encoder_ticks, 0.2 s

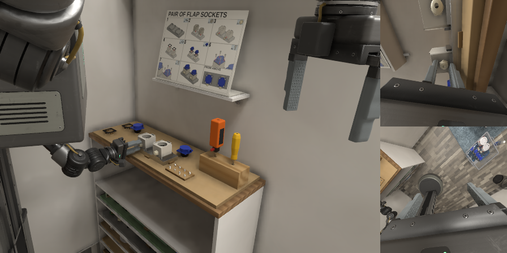R joints -27 136 36 114 -71 35 145, 441 -396 467, 0 0 -100, 0 -100 0, 110. L joints -32 21 -24 95 61 13 -79, 313 439 58, 89 46 0, -15 30 -94, 28. Torso joints 917. Base. Camera 163 -661 570, 32 88 -35, 95 -32 5
1735,3592,2460,3346,1238,2450,3700,110,1689,2292,1773,3128,2745,2198,1147,28,917,0,0,2048

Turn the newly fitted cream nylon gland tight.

1735,3591,2460,3347,1239,2449,3701,110,1678,2263,1821,3127,2700,2225,1506,28,917,0,0,2048
